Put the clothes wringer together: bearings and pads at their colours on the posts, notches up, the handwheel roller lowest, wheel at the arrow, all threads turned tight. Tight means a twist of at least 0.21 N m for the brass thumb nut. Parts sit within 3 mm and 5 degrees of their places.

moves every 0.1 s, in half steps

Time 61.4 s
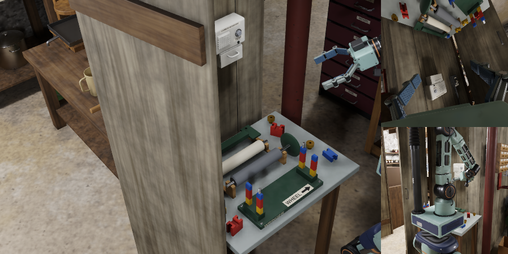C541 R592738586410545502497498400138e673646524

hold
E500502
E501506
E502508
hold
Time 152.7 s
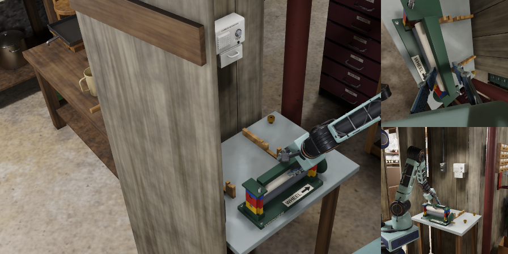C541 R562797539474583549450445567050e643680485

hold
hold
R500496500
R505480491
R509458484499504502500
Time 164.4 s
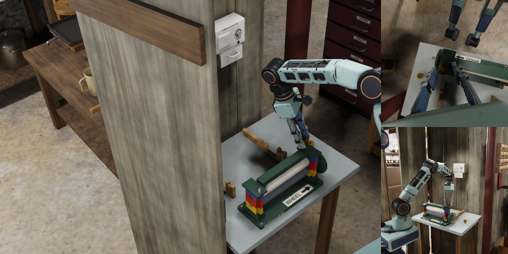C541 R578790563535592484458500409044e614701515

R500500500485456510500
R500500500471412518500
R503500499467398523500e535498511
R502500501467398523500
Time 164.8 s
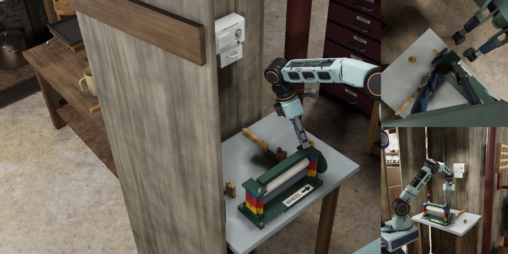C541 R578790563532594486509482402044e619701516

R502500501469398522500
R500500500470394520500e535502511
R501498498472394521500
R503500499473396519500
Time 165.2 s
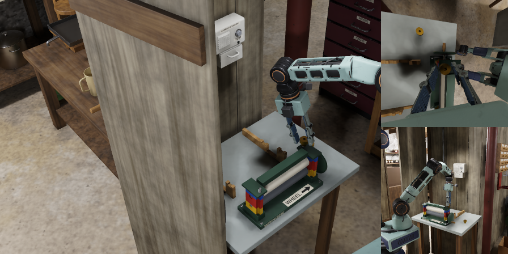C541 R579790563526596488583471453044e626701518

R500500500474394518500e535510515
R498502499474394518500
R502500501476394519500
R501500498479392518500e538514514
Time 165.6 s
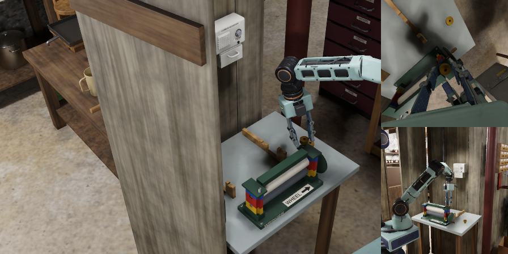C541 R579790563521597490593483533044e634703521

R501500498480392516500
R502500501481394514500e536522518
R500500500483392514500
R500500500485392515500e536524518
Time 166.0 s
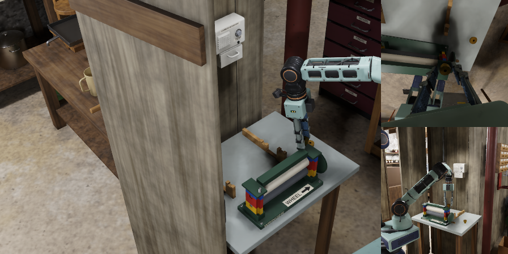C541 R579790563517598493539500592044e642707525

R501500498485394515500
R503500499486392513500e535530519
R501500498489392512500
R500500500490392513500e530534519
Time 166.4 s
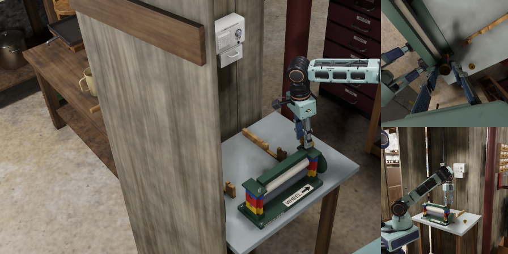C541 R579790562512599494469509595044e650713529

R500500500491390511500
R501500498492390510500e529536518
R501500498494392510500
R502502501495392509500e525538516
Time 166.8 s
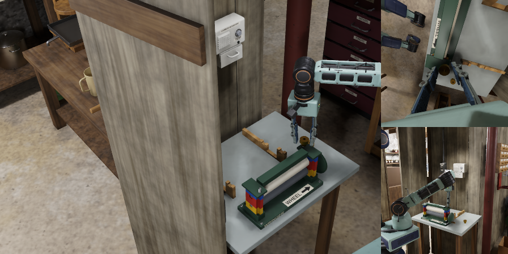C541 R580790562506600497405507530044e656721533

R500500500498392508500
R498500499498392508500e520538513
R501500498501392507500
R502500501502398505460e518538512
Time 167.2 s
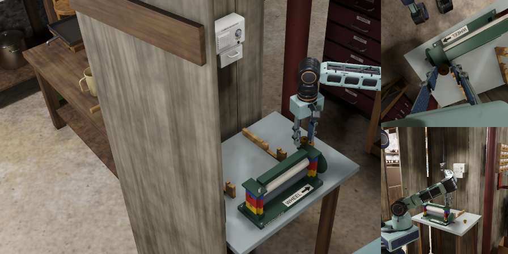C541 R580790562501600500413501450043e661729535

R501500498501434503460
R500500500499478502460
hold
R497500498
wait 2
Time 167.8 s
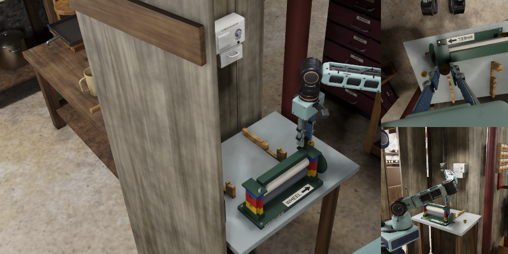C541 R580790562500600500425500434031e662732537

R497500498499548502500
R497500498499596502500e499470486
R497500498500612500500
R497500498499612502500e495464484
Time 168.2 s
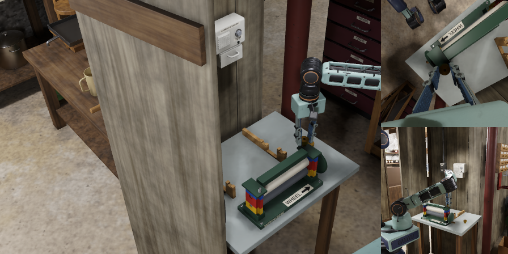C541 R580790562500600500401500484031e662727534

R497500498499614502500
R497500498499612502500e493462480
R498500499500614500500
R498500499500612500500e489462478
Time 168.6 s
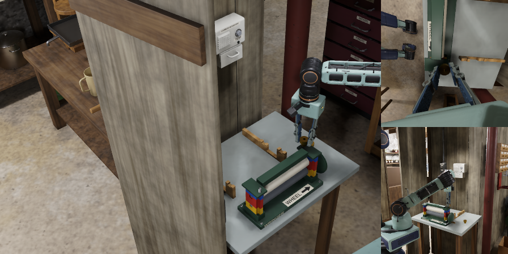C541 R580790562500600500424500565031e661718529

R498500499500610500500
R499500497500612500500e486460476
R499500497500612500500
R499500497497612501500
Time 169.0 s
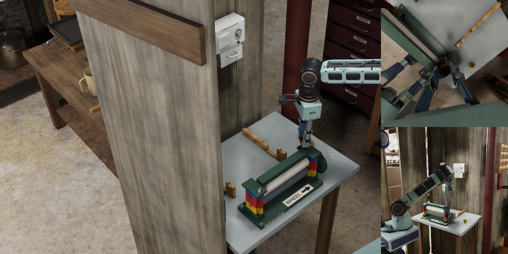C541 R580790563500600500498500600030e658710524

R502500497497610501500e479464472
R502500497500612500500
R500500496500612500500e475464470
R501500494498614499500
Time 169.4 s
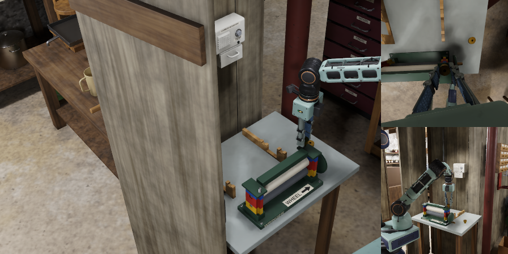C541 R580790563500600500565500576029e653702518

R501500494498614499500e472468473
R501500494498610499500
R499500493497612501500
R499500493497612501500e471476475
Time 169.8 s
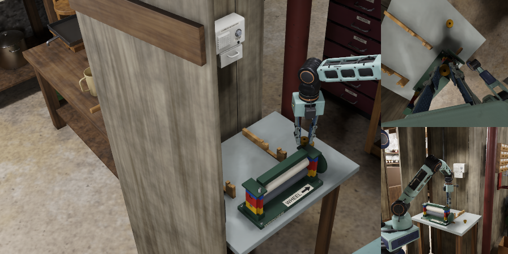C541 R580790563500600500599500489029e646695511

R499500493498612499500
R498500492498612499500e471482477
R497500494500610500500
R497500494500612500500
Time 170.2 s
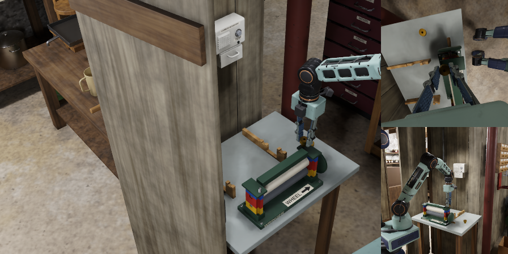C541 R580790563500600500558500418029e640690506

R497500494499612502500e476488482
R496500495499610502500
R496500495500610500500
R495500497500602500514
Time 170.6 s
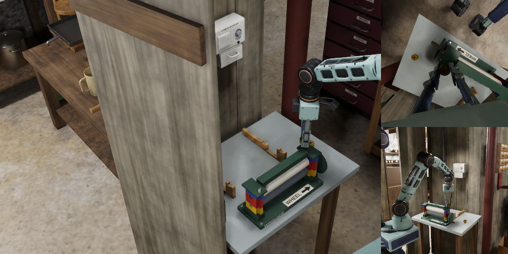C541 R580790562500600500476500403029e634688502

R497500498500564500500e491496495
R498500499500522500500
hold
hold
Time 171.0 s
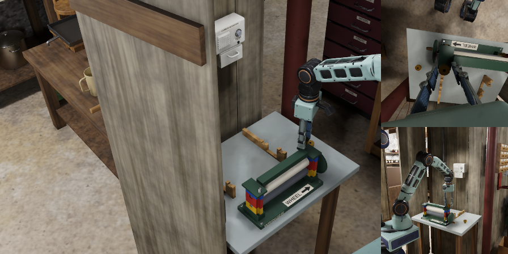C541 R580790562500600500450500414043e633687501

hold
R500500500500452500500
R500500500500404500500
R500500500500390500500e523510517
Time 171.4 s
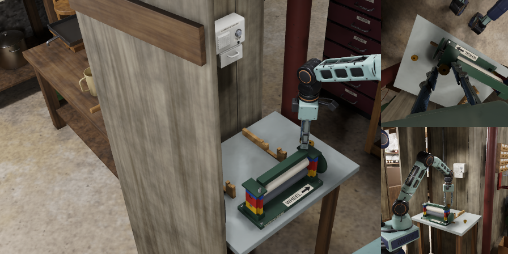C541 R580790562500600500494500400043e635688502

R501500498500388500500
R500500500500388500500e528514520
R500500500500388500500
R502500501500390500500
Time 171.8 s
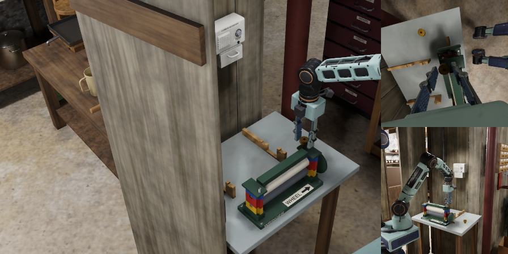C541 R580790562500600500563500423043e641691506

R500500500500390500500e528520527
R498500499500388500500
R500500500498390499500e529526530
R500500500500388500500
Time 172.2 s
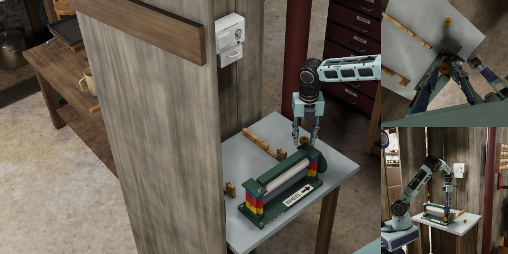C541 R580790562500600500600500507043e647695512

R501500503500388500500e529532530
R500500500501388498500
R498500499500386500500e528536532
R500500500500390500500
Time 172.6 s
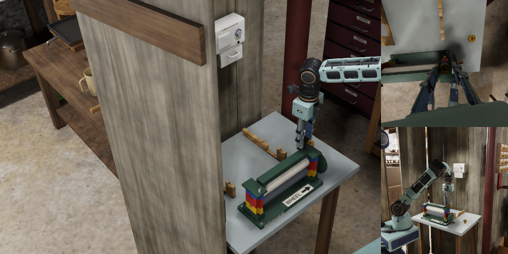C541 R580790562500600500560500580043e653702518

R502502501500388500500e524538532
R500500500500388500500
R500500500500388500500e517542530
R498500499501390498500
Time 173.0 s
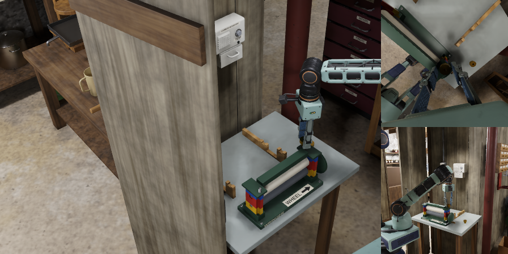C541 R580790562500600500490500599043e659711525

R499500502501388498500e514542528
R500500500500388500500
R500502500500388500500e511542525
R500500500500388500500
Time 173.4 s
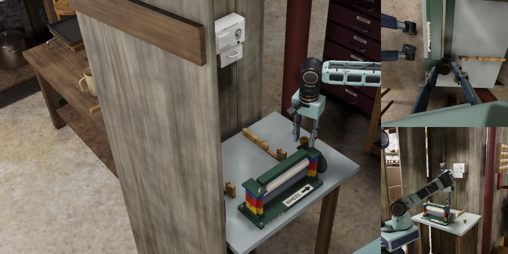C541 R580790562500600500418500558043e661720530

R500500500500388500500e504540521
R500500500501390498500
R500500500501388498500e501538519
R498500499500388500500
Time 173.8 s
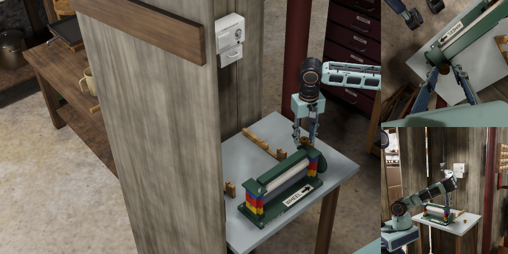C541 R580790562500600500406500466043e662728535

R500500500500388500500e502538517
R500500500500388500500
R500500500500396500460e497532514
R500500500500436500460
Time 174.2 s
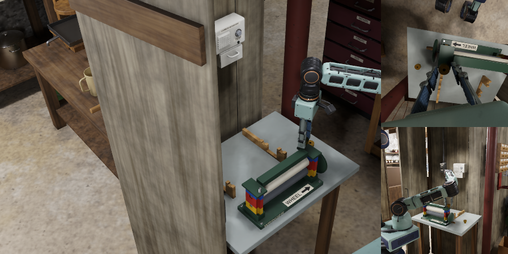C541 R580790562500600499457499410038e662736538

R500500500500478500460
R500500500500498500467
hold
R498500499500500500500
hold
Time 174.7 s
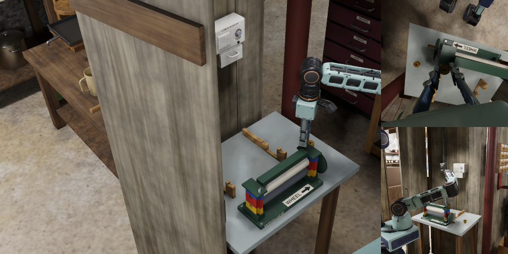C541 R580790563500600500461500408029e662736538

hold
R498500499500548500500
R498500499500596500500e501474489
R498500499500612500500
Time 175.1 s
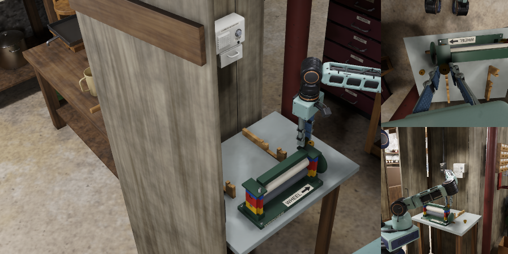C541 R580790563500600500424500435029e662733537

R498500499500612500500
R498500499500614500500e500464484
R498500499500610500500
R499500497500612500500e496466482
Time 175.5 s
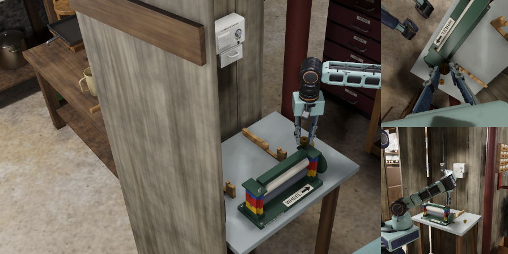C541 R580790563500600500401500514029e662725533

R499502497500612500500
R498502499499614502500
R498502499499614502500e494462478
R499502497500610500500
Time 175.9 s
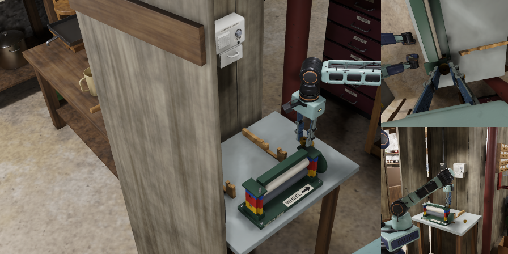C541 R580790563500600500446500584029e661717529

R499502497500612500500e486462476
R499502497500612500500
R499502497499614502500e482460474
R499502497500612500500
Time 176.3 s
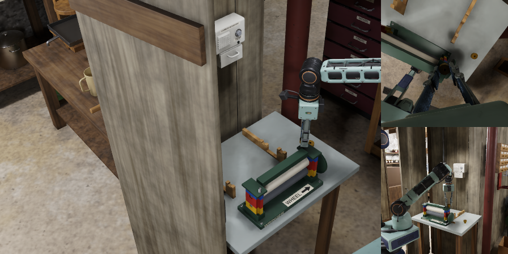C541 R580790563500600500528500596029e657708523

R499502497498612499500e476464473
R499502497498612499500
R501502498500612500500e474468472
R501502498500614500500
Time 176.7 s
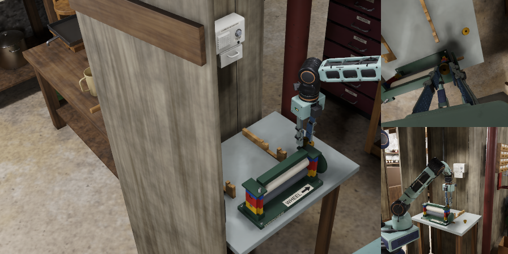C541 R580790563500600500591500542029e652700517

R501502498500612500500
R501502498500612500500e472472473
R501502498500612500500
R501502498500610500500e472480475
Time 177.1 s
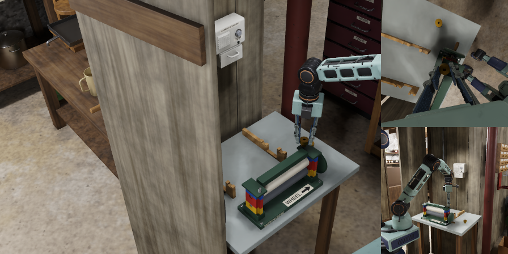C541 R580790563500600500592500460029e645694510

R501502498500614500500
R501502498500612500500
R501502498500610500500e474484481
R501502498500614500500
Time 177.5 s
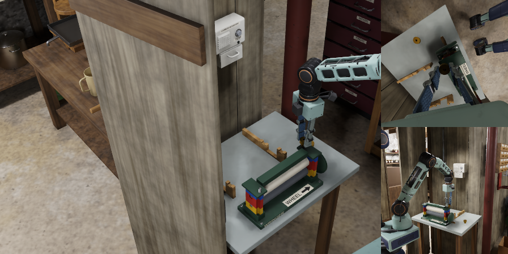C541 R580790563500600500530500405029e639690505

R501502498500612500500
R501502498500612500500e477492485
R501502498500604500514
R501502498498566499500
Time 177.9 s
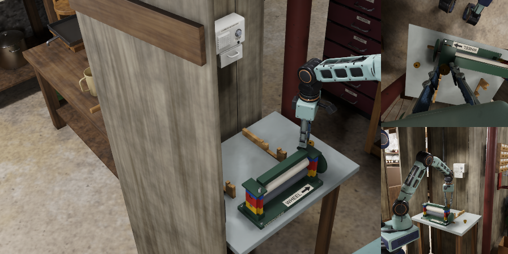C541 R580790562500600500454500411036e634687501

hold
hold
hold
hold
R500500500500452500500
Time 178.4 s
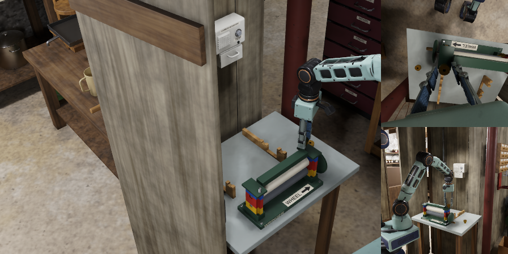C541 R580790562500600499450499413043e633687501

R500500500500406500500e522508514
R500500500500390500500
R500500500500388500500
R500500500500386500500e528512520
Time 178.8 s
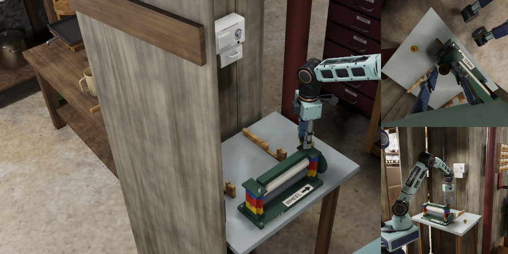C541 R580790562500600500514499401043e637689504

R500502500500386500500
R502502501499390502500e530518524
R498500499500388500500
R500500500500390500500e531524526
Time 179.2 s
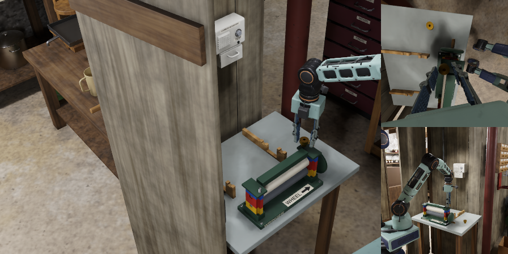C541 R580790562500600500590500456043e644693509

R498500499500390500500
R501500503500390500500e529528530
R500500500500388500500
R500500500498388499500e528534532
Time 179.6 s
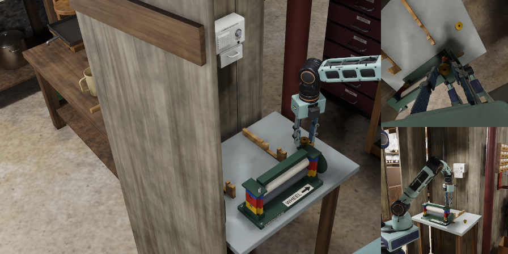C541 R580790562500600500592500538043e651699515

R498500499500390500500
R500502500500390500500e526536531
R500500500501388498500
R500500500500388500500e520540530
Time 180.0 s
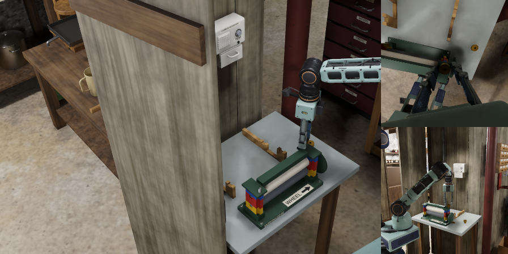C541 R580790562500600500533500594043e656706522

R498500499500386500500
R500502500500388500500e516542529
R500500500501388498500
R500500500500388500500e510542526
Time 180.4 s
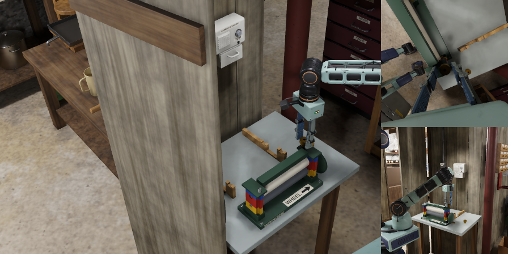C541 R580790562500600500449500586043e660715528

R500500500500390500500
R500502500500388500500e508542523
R500500500501388498500
R500500500501388498500e504540521
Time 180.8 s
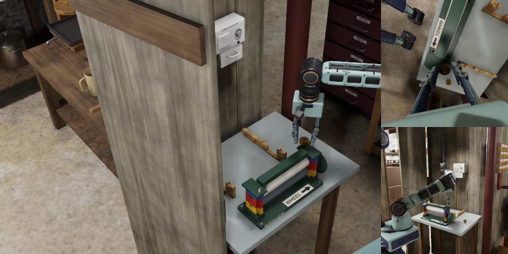C541 R580790562500600499404500529043e662724533

R500500500500388500500
R500502500500386500500e501540519
R498500499500388500500
R498500499500390500500e498534515
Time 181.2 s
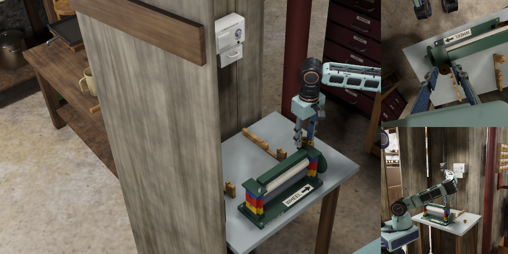C541 R580790562500600499421500438043e663732536

R500500500500396500460
R500502500500434500460
R500500500500478500460
R500500500501498498467
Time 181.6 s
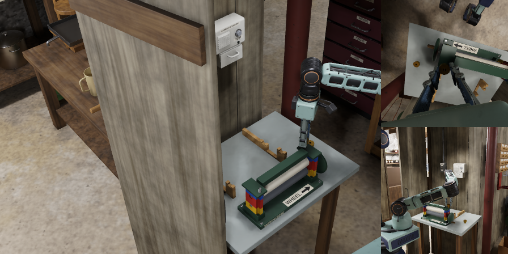C541 R580790563500600499461499408030e662736538

hold
hold
hold
hold
R499500497499548502500e502492497
